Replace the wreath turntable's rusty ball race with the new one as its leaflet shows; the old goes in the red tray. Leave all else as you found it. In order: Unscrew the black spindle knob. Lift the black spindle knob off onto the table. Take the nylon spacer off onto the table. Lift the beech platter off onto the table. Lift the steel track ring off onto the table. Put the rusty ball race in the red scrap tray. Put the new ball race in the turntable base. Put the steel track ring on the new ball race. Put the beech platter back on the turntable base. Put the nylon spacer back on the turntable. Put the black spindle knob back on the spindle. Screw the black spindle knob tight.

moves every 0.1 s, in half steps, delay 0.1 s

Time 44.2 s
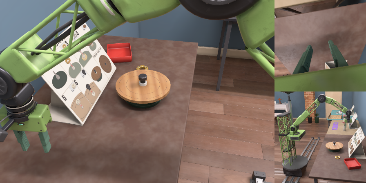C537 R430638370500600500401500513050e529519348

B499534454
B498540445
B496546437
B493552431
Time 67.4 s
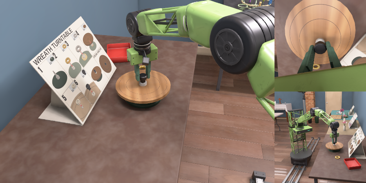C537 R503655476500600500411500454035e559564379

R500500500500418500500
R500500500500418500500
R500500500500418500500
R500500500500418500500
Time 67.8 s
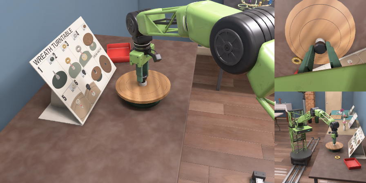C537 R503655476500600500454500411035e559564379

R500500500500420500500
R500500500500420500500
R500500500500418500500
R500500500500418500500
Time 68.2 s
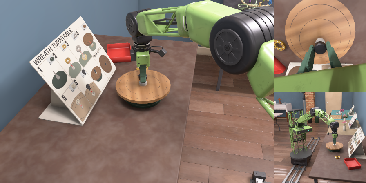C537 R503655476500600500512500401035e559564379

R500500500500418500500
R500500500500418500500
R500500500500418500500
R500500500500418500500
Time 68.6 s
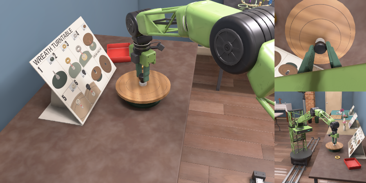C537 R503655476500600500567500425035e559564379

R500500502500418500500
R500500502500418500500
R500500502500418500500
R500500502500418500500
